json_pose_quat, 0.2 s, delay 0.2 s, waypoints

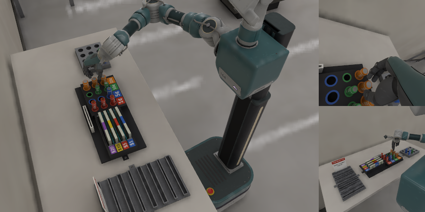R 517 -408 123, 0 -1 -100, 65 -76 1, 25, tips 15 27 124, 24 67 125, 6 67 125, -10 40 65, -22 39 56. Base. Camera 784 588 1179, -32 -52 -79, -86 51 1
{"arm": {"position": [0.517, -0.408, 0.123], "rotation": [0.004, 0.939, 0.344, 0.001], "gripper": 0.025, "thumb": [0.015, 0.027, 0.124], "index": [0.024, 0.067, 0.125], "middle": [0.006, 0.067, 0.125], "ring": [-0.010, 0.040, 0.065], "little": [-0.022, 0.039, 0.056]}, "base": [0.000, 0.000, 0.000]}

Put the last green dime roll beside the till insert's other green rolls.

{"arm": {"position": [0.469, -0.507, 0.123], "gripper": 0.026, "thumb": [0.015, 0.026, 0.124], "ring": [-0.010, 0.041, 0.065], "little": [-0.021, 0.039, 0.059]}}
